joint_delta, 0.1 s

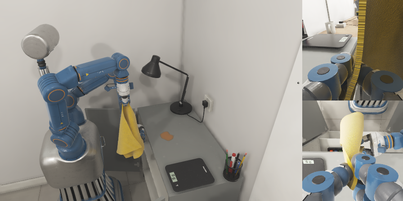R joints 27 0 47 96 -19 91 -67, 354 -180 1162, 0 0 -100, 4 100 0, 0, tips 0 -9 117, 15 8 119, -17 7 119. L joints -2 59 9 119 113 58 -97, 423 -155 874, 23 -97 -8, -97 -23 0, 0, tips 0 9 117, 16 -7 119, -16 -10 120. Torso joints 90. Camera 273 -1136 1760, 19 82 -53, 97 -24 -4

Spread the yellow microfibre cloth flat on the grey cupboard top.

Rt500511492i499493496m502493497 Lt500488492i500506496m501509495
